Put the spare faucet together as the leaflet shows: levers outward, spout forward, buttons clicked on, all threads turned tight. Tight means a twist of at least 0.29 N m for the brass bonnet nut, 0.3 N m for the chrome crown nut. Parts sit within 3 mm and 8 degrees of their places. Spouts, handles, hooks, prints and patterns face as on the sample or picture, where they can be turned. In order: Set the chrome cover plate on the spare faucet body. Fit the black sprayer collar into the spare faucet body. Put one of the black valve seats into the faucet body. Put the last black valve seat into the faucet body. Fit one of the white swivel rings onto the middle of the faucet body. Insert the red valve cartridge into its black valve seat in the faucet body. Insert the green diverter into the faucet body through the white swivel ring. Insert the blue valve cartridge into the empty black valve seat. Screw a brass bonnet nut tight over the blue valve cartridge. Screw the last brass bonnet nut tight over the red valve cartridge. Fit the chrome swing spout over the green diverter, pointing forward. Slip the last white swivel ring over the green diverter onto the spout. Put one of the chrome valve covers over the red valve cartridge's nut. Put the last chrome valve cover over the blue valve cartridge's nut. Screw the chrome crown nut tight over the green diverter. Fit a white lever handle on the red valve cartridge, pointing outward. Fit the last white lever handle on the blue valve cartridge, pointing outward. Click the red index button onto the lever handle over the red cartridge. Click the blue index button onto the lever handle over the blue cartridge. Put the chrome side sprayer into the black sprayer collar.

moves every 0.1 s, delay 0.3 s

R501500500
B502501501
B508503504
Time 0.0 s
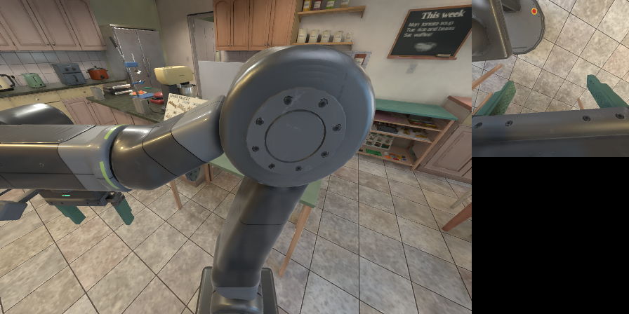C534 R423587305500600500400500501110e512513284 E501535

B515507509
R500500503 B523511514
B531515518
B538518522
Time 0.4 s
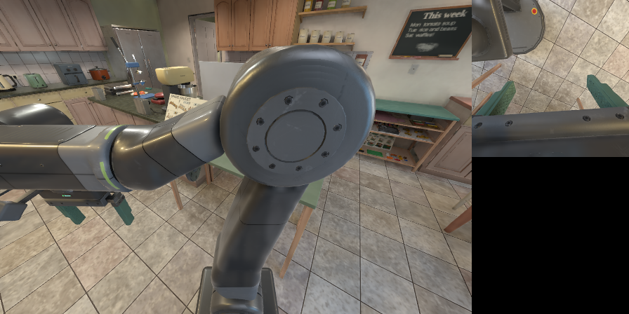C534 R423587305500600500400500501110e512513284 E501535

B543521526
B548523529
B553526531
B557528534
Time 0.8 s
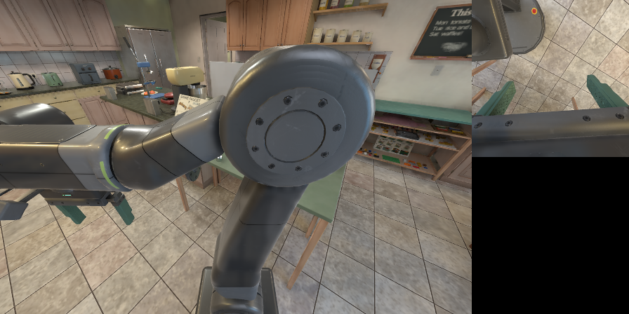C534 R423587305500600500400500501110e513513281 E501535

B560530536
B563531538
B564532538
B564532538
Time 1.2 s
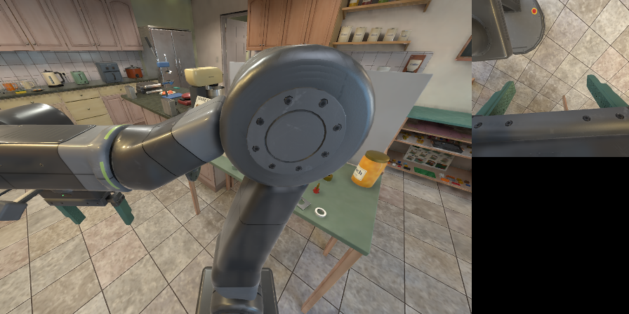C534 R423587305500600500400500501110e514513280 E501535

B563531538
B562530537
B560529536
B557528534
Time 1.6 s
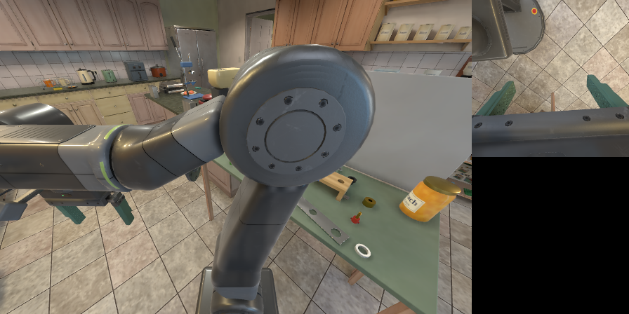C534 R423587305500600500400500501110e514513280 E501535

B552526531
B547523528
B542520525
B536517521
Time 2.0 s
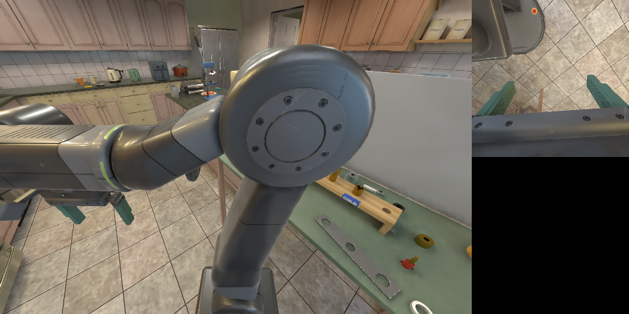C535 R423587304500600500400500501110e514513280 E501535

B529514517
B521510513
B514506509
B507503504
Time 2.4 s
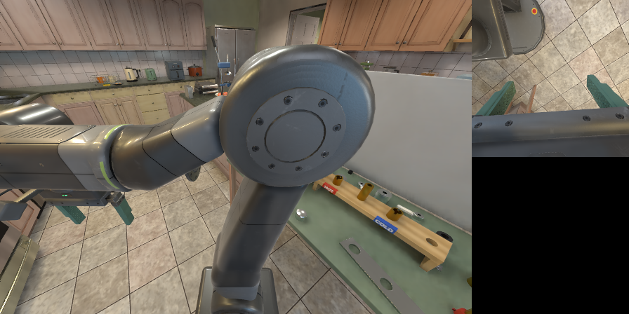C535 R424587304500600500400500501110e513513281 E501535

hold
hold
hold
hold
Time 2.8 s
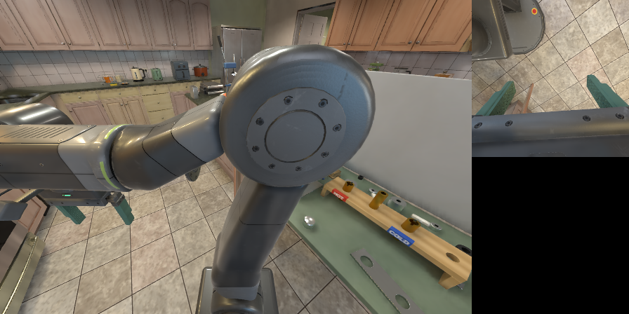C535 R424587304500600500400500501110e512513283 E501535

hold
E495501
E475504
E444509
E410514
E384517
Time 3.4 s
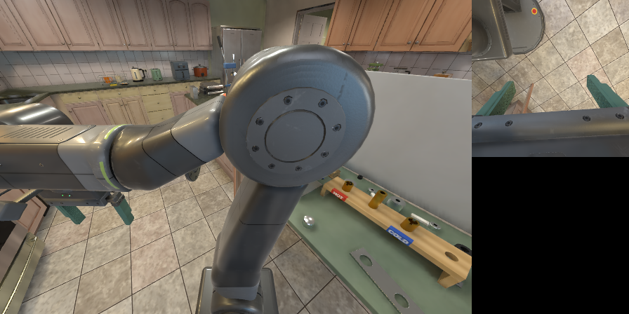C535 R423587304500600500400500501110e512513284 E501535

E373519
E378518
E400515
E435510
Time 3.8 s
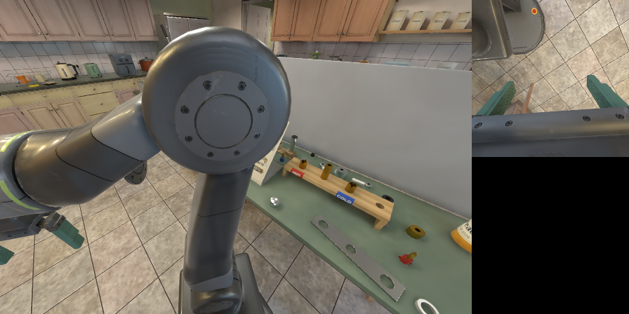C537 R403586277500600500405500470110e494512284 E483537

hold
hold
hold
hold
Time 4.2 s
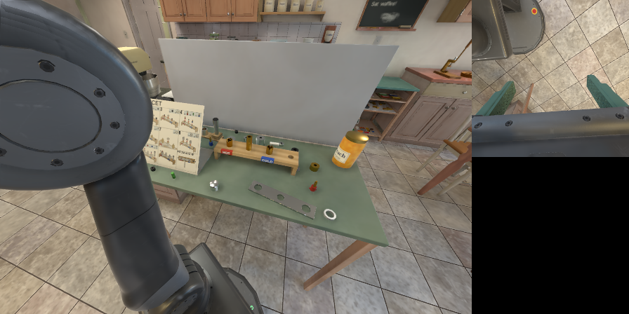C541 R391584228500600500428500431110e469510275 E457541

hold
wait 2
R500496501e500497500
R500489501e500489500
R500481501e500482500
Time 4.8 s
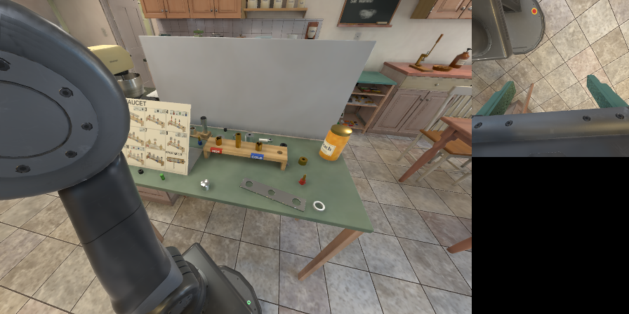C542 R391584223500600500431500428110e467510274 E454542

R500476501e500479500
R500474501e501479501
R500476501e500479500
R501478501e500479500
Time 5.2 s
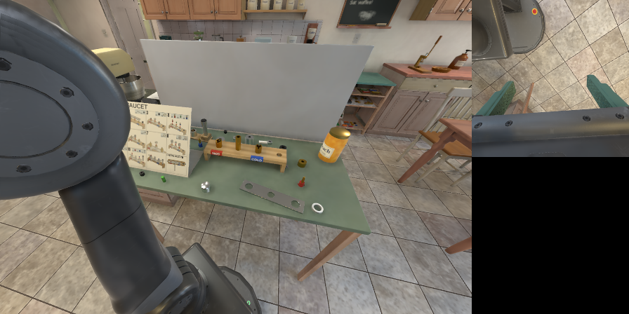C542 R391583224500600500431500428110e467511274 E454542

R501480501e500479500
R500483501e499479499
R500489501e499482499
hold
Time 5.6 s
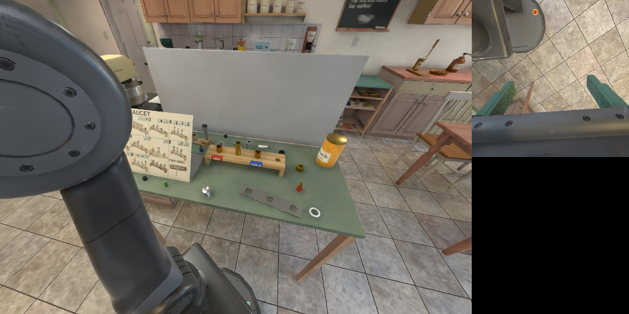C542 R391582224500600500431500428110e467511274 E454542

R500499500
hold
hold
hold
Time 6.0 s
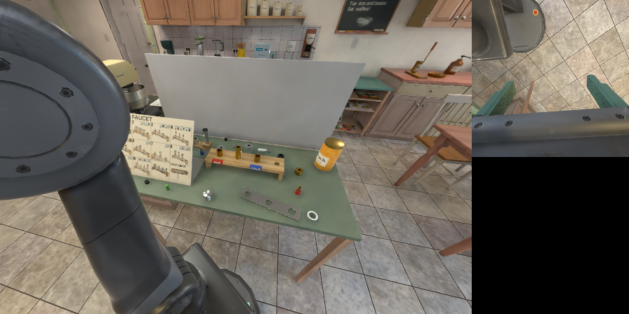C542 R391584224500600500431500428110e467510274 E454542

B500500498
B503502492
B507504483
B511507473
B515509463
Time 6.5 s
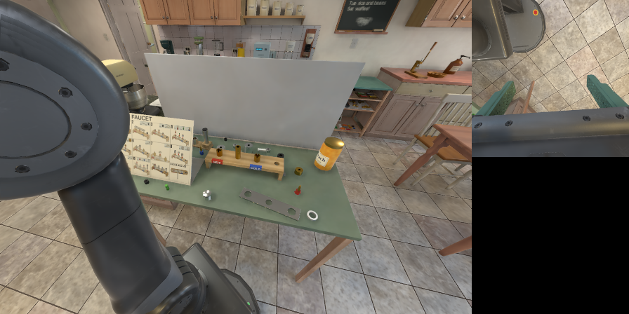C542 R391584223500600500431500428110e467510274 E454542

B519510454
B522511446
B525513439
B527515433
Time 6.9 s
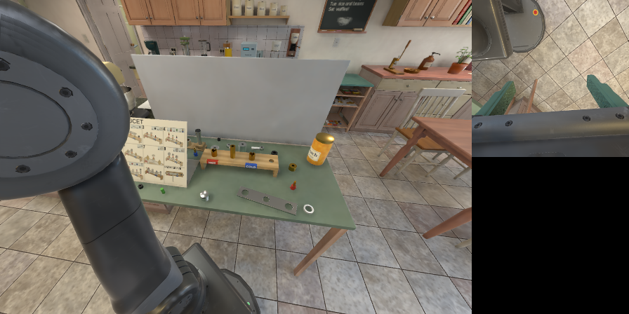C542 R391584223500600500431500428110e468510274 E454542

B529516428
B531516424
B533517420
B534517418
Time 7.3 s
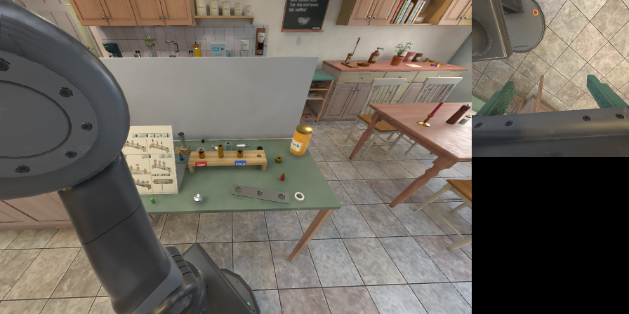C542 R391584223500600500431500428110e467510274 E454542

B534517418
B533517419
B532517420
B531516423
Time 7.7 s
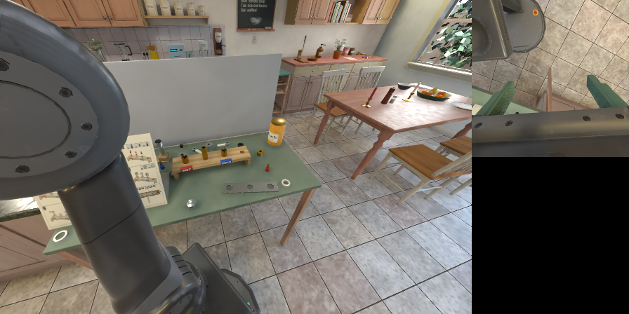C542 R391584223500600500431500428110e469510274 E454542

B530515428
B528515433
B525514439
B521512446
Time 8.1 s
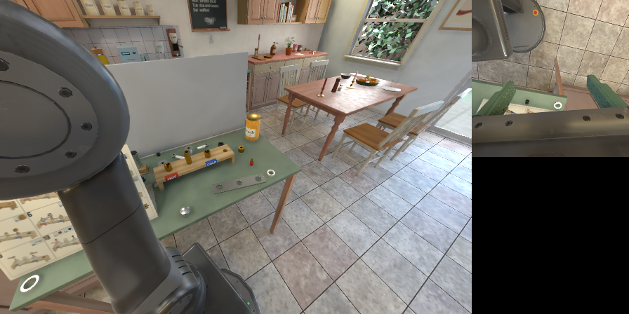C542 R391584223500600500431500428110e469510274 E454542

B518510454
B515508463
B511506472
B507504482
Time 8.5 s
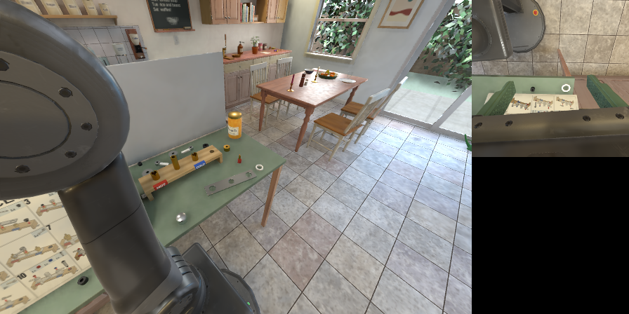C542 R391584223500600500431500428110e468510274 E454542

B503502492
hold
hold
E506501
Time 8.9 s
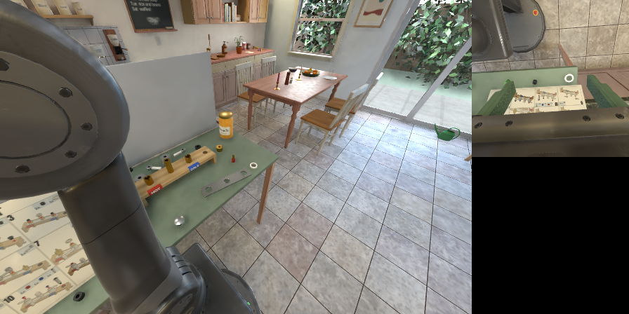C542 R391584223500600500431500428110e468510274 E454542

E526503
E558507
E587511
E603513
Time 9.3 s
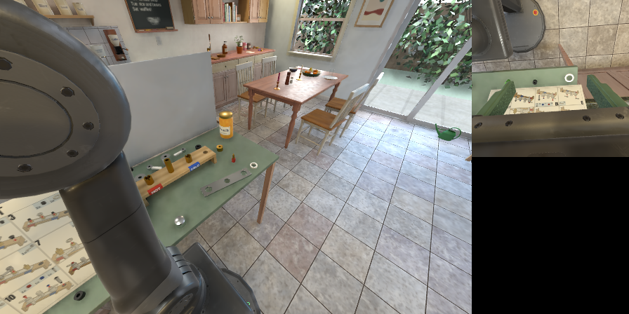C542 R391584225500600500430500429110e468510274 E455542

E599512
E574509
hold
hold
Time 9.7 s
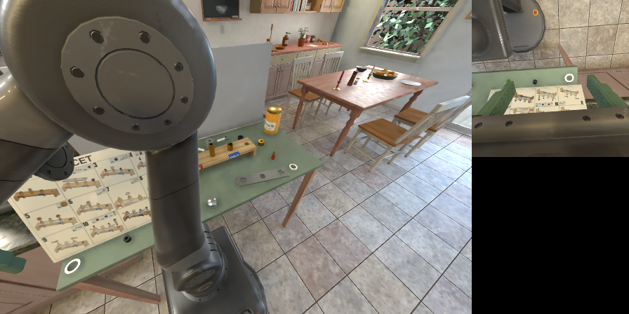C544 R397583264500600500410500457110e486509284 E475544

hold
hold
hold
hold
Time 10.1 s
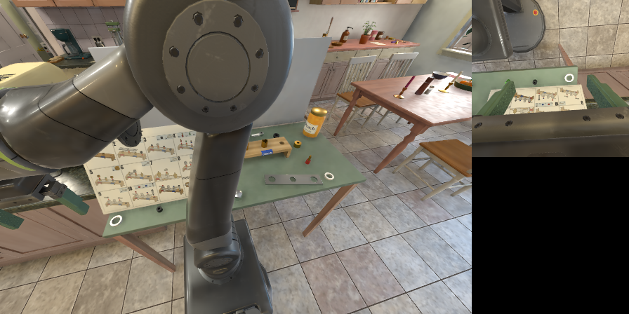C546 R406582284500600500403500476110e497509286 E486546

hold
R508499511500500500462
R515497524499500500500
R524496537
R528495544499500500500
R531494547
R531495548500500499500
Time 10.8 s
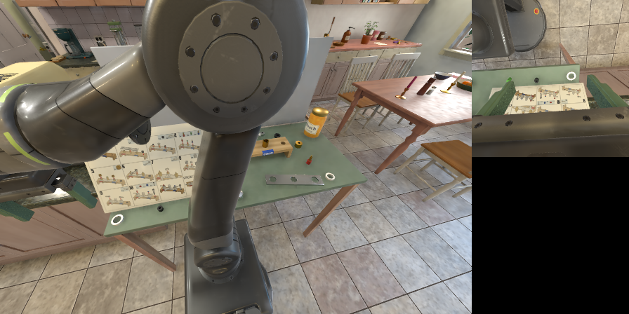C546 R408582287500600500403500476110e501509286 E486546

R531495548499500499500
R531495548499500499500
R530494549499500499500
R530494549499500499500
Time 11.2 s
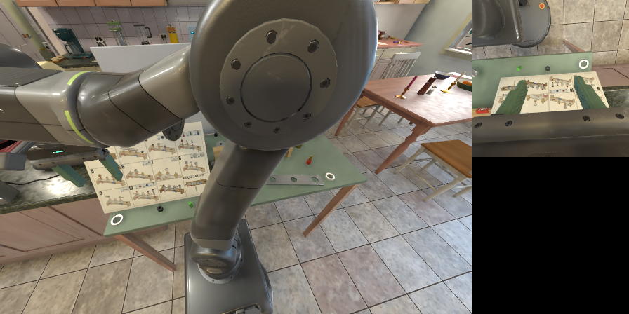C546 R421580308500600498403499476072e509510282 E486546

R531495548499500499500
R531495548499500499500
R531495549
R530495549499500499500
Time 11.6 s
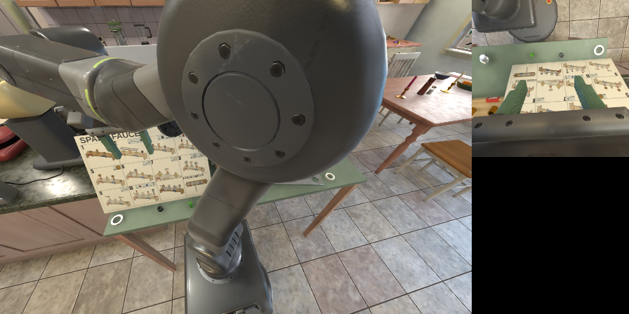C546 R434577328500600495403499476072e507510275 E486546

R531495548499500498500
R531495548499500498500
R531495549499500499500
R531495549499500499500
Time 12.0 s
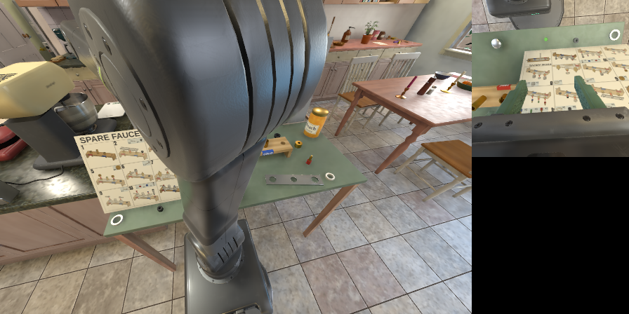C546 R447575348501600492403499476072e497509275 E486546

R531495548499500499500
R530495548499500499500
R530496548499500499500
R530497548499500499500
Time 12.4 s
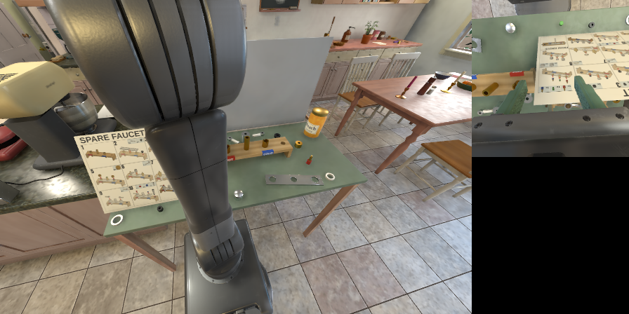C546 R460573368502599490403499476072e487508286 E486546

R530498546499500499500
R528500543
R523503534500500499500
R517506524
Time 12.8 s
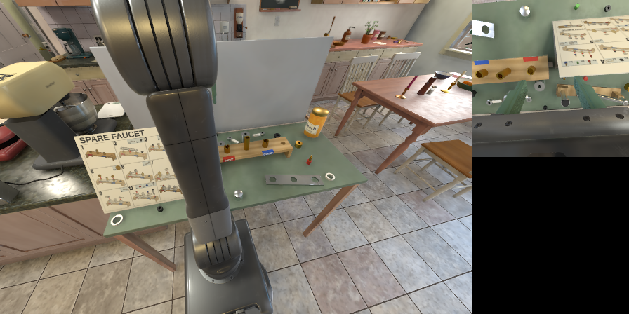C546 R473571389502599488403499476072e482510304 E486546

R509506512
R503504504
hold
hold
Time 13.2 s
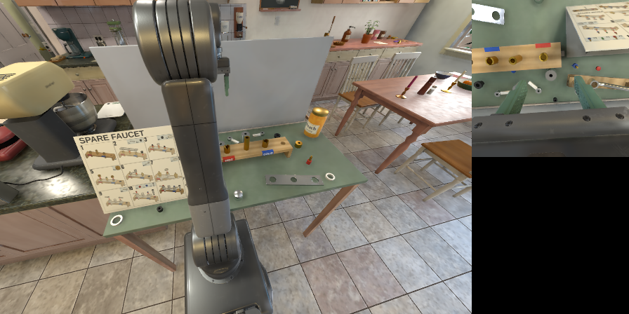C546 R483572404503599486403500476072e482514319 E486546

hold
hold
hold
R500499498
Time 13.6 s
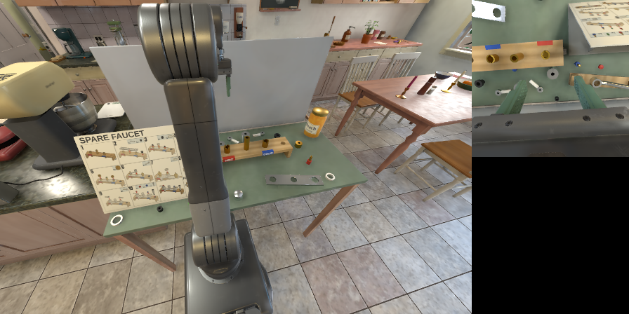C546 R484574405503599487403500476072e482515321 E486546

R500499497
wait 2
R501499499
hold
B504501498
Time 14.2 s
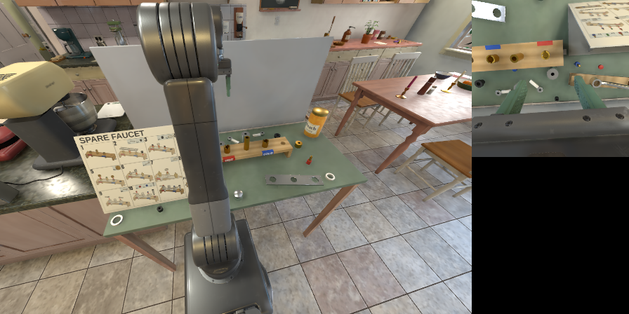C546 R484574405503599487403500476072e482515320 E486546

B515503496
R499500500 B527506494
B530506493
B520504495
